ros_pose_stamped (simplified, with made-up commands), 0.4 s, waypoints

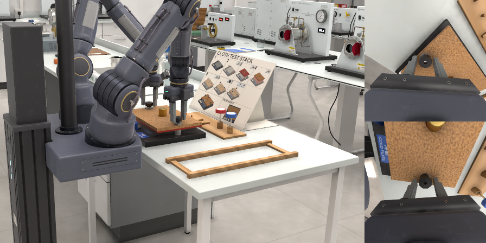R 382 -7 89, 0 0 -100, 97 24 0, 42. L 381 239 88, 1 0 -100, 65 -76 1, 42. Base. Camera -478 -1538 593, 48 83 -28, 87 -49 2
right_pose: {position: {x: 0.3823, y: -0.0066, z: 0.0886}, orientation: {x: -0.616, y: -0.788, z: -0.001, w: 0.001}}
right_gripper: {position: 0.0418}
left_pose: {position: {x: 0.3813, y: 0.2393, z: 0.0879}, orientation: {x: 0.938, y: 0.346, z: 0.004, w: 0.002}}
left_gripper: {position: 0.0417}
base: {forward: 0.0000, left: 0.0000, turn_left: 0.000}

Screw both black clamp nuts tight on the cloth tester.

right_pose: {position: {x: 0.3823, y: -0.0073, z: 0.0884}, orientation: {x: -0.208, y: -0.978, z: -0.002, w: -0.001}}
left_pose: {position: {x: 0.3818, y: 0.2389, z: 0.0882}, orientation: {x: 0.695, y: 0.719, z: 0.000, w: 0.003}}
